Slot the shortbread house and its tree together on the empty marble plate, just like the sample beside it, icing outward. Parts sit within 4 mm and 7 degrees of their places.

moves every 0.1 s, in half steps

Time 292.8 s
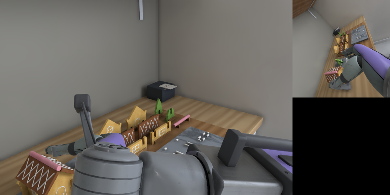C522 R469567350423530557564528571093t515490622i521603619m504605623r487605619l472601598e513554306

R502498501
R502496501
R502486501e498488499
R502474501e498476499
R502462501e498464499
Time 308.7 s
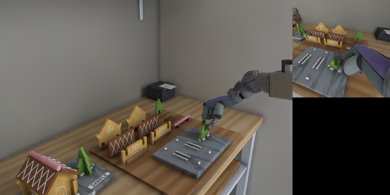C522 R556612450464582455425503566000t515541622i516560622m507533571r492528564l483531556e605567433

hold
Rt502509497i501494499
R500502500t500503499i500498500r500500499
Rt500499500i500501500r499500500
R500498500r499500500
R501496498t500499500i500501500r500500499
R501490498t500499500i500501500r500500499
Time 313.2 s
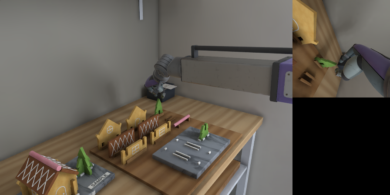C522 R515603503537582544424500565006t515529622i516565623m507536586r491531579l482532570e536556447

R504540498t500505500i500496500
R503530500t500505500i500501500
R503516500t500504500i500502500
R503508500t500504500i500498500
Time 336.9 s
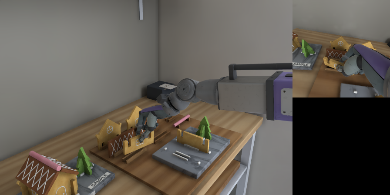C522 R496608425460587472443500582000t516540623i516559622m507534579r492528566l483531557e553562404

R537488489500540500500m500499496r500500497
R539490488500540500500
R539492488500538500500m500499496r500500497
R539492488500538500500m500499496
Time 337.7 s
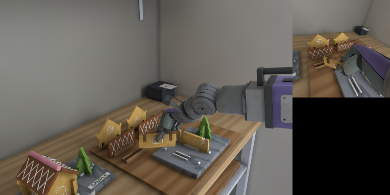C522 R511605421451587498496500600000t516540623i516559622m507533572r492528564l483531556e560559382

R539498488498540499500
R537500489498540499500
R537500489500540500500
R537500489500538500500
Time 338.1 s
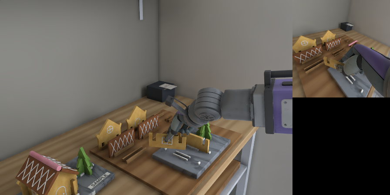C522 R518605419452587512524500597000t515540623i516559622m507533571r492528564l483531556e561559375

R536502488498540499500
R534504489498540499500
R532504490500540497500
R529504490498538499500
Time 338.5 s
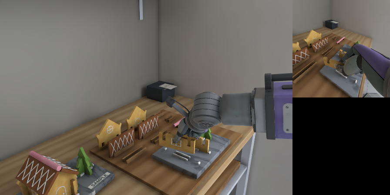C522 R525606418457587523547500588000t515540623i516559622m507533571r492528564l483531556e558559369

R525506492498534499500
R517506495498528499500
R510506498500518500500
R504504498500510500500
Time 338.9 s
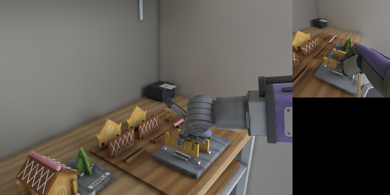C522 R528607417462587531564500577000t515540623i516559622m507533571r492528564l483531556e555560368

hold
R502500501498502499500
hold
hold
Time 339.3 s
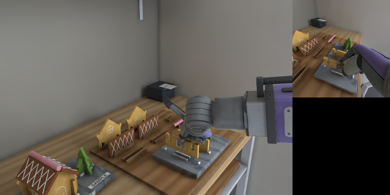C522 R528607417463588531565501576000t515540623i516559622m507533571r492528564l483531556e554560368

R503498500
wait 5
R502500501
hold
hold
R502498501
hold
hold
R503504503497500503500
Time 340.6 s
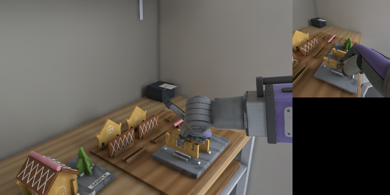C522 R528608417463587531565501576000t515540623i516559622m507533571r492528564l483531556e554560368

R505510504495500506500t502514494i501492498m500500499
R506514502493500505500
R504516501495500503500
R502516501
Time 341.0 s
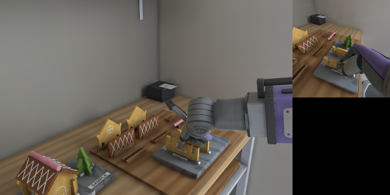C522 R529611417460587528565506576000t516541622i516559622m507533571r492528564l483531556e555562369

R502512501
R502506501
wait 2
R503500500t502510496i501494499
Rt500503499i500498500r500500499
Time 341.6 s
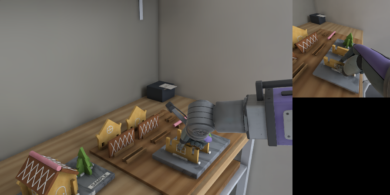C522 R529612417460587528565506576000t516541622i516560622m507533571r492528564l483531556e555563369

Rt500499500i500501500r499500500l500500499
R502498501r499500500l500500499
R502496501t500499500i500501500r500500499l500500501
R502492501i500501500r501500500l500500501
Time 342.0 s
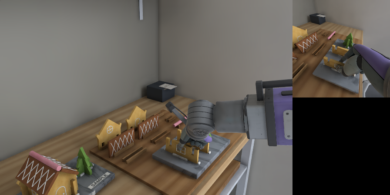C522 R529612417460587528565506576000t516539623i516561622m507533570r492528564l483531556e555563369

R502482501t500497499i499503500
R502470501t500492500i499506501m500500504r500500503l500500502
R503466500t500489500i499508501m500501505r499499505l500500508
R503470500i500505501m500502511r499502509l500500510
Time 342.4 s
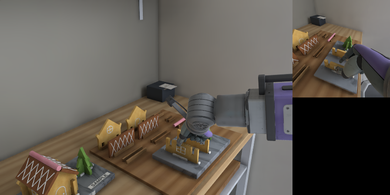C522 R529607417460587528565506576003t516532622i515566623m507533573r492528567l483531559e555559369

R500480500i500502500m500501506r499501506l500500506
Ri500499500m500501504r500501504l500500505
R502498501m499502507r500501503l500500504
Rm499501506r500502504
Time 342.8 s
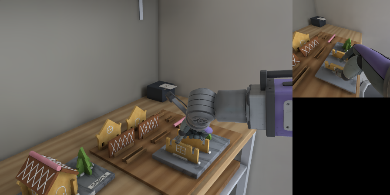C522 R528605417460587528565506576009t515527622i515568623m507535581r492529575l482531566e555557369

Rm500502506r500501502
Rm500501502r499501502l500501502 B504500500
B515500500
B529499500
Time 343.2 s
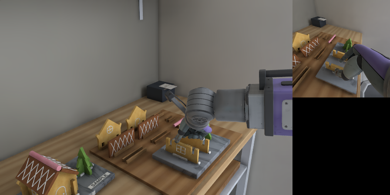C522 R527604418460587528565506576010t515527622i515568623m506536587r491531578l482531569e553557371

Rl500501502 B540499500
B546499500
B544499500
B537499500
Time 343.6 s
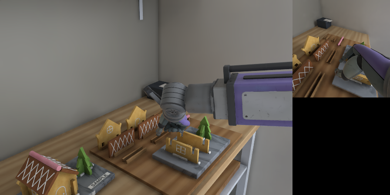C522 R512605431460587528565506576010t515527622i515568623m506536587r491531579l482532570e539557383

B526500500
hold
hold
hold
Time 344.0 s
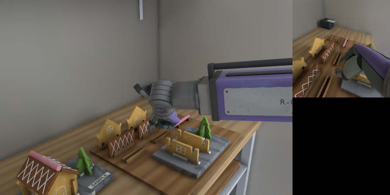C522 R507605435460587528565506576010t515527622i515568623m506536587r491531579l482532570e535557387

hold
hold
hold
hold
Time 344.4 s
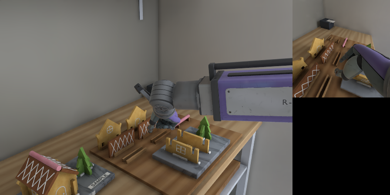C522 R507605435460587528565506576010t515527622i515568623m506536587r491531579l482532570e534557387

R499496502494506501500
R495492503489512501500
R486488507482518503500
R480486509476524504500
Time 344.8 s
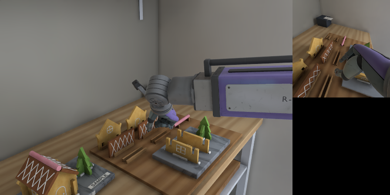C522 R506604436461589524570512570010t515527622i515568623m506536587r491531579l482532570e531554390

R471486513472526503500
R467486512472528503500
R466486513472528503500
R465488515471528504500
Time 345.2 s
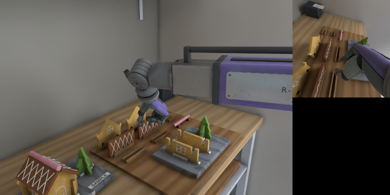C522 R499601437463592514582525551010t515527622i515568623m506536587r491531579l482532570e519548401

R462488515471528504500
R463488514471528504500
R463488514471528504500
R463490514472528503500
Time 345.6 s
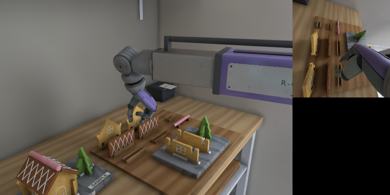C522 R492600440462592504589535530010t515527622i515568623m506536587r491531579l482532570e508543415

R463490517472528503500
R463490517471528504500
R463490514471528504500
R463492514471528504500
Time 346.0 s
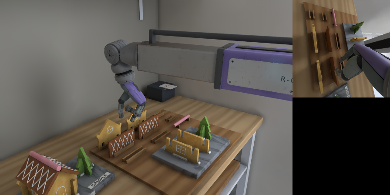C522 R484598442460591493591541503010t515527622i515568623m506536587r491531579l482532570e499540429

R463492514471528504500
R466492513471528504500
R466492513471528504500
R467494512471528504500
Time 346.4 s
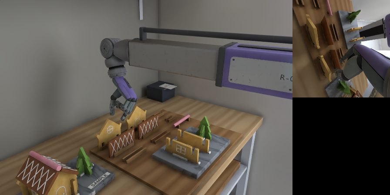C522 R474596445454587482587540472010t515527622i515568623m506536587r491531579l482532570e493540443

R469496513471528504500
R470498512471528504500
R477500509473526504500
R484500507476524504500
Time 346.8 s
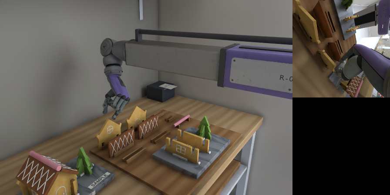C522 R468596447448582475578534448010t515527622i515568623m506536587r491531579l482532570e490543455

R491500505482518503500
R497500503487512503500
R500500500
hold
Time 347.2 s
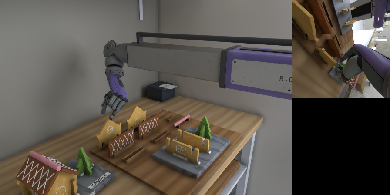C522 R466596448444578472572529438010t515527622i515568623m506536587r491531579l482532570e491546459

hold
hold
hold
R503516500t499505499i500496499
R501532498t500506499i501494499
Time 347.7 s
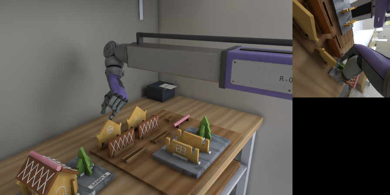C522 R466598447444578472572530438009t515528622i515567623m506536587r491531579l482532570e491547459

R501534498t500506500i501496500
R503524497t500504500i500501500
R504512498t500504500i500501500
R503506500t500504500i500498500
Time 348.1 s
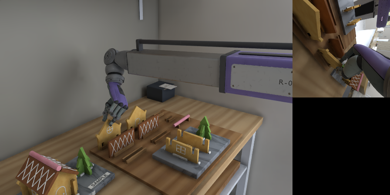C522 R466603447444578472573530438001t515534622i516564622m506536587r491531579l482532570e491552459

Rt500504500
R503502500t500504500i499500500
R501502498t500504500i500499500
Rt500504500i501496499
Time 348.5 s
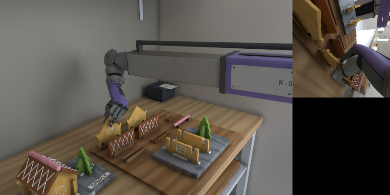C522 R466604447444578472573530438000t515538622i516563622m506536587r491531579l482532570e491553459

Rt500504500
R503500500t500503499i500498500
Rt500508496i500494499m500499498r500499497l501500498
Rt501511495i501490498m500498496r501499496l502499496
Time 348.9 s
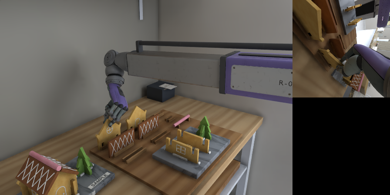C522 R466605447444578472573530438000t515539623i516561622m506537587r491531579l482532570e491553459

Rm500498496
Rt501512496i501490498m500498496r500499496l502499496
Rm500498496r500499496l501499496
Rt501512495m501498496r500499496
Ri501492498m501498496r500499496l501499496
R503496500m501499496r500499496l501500496
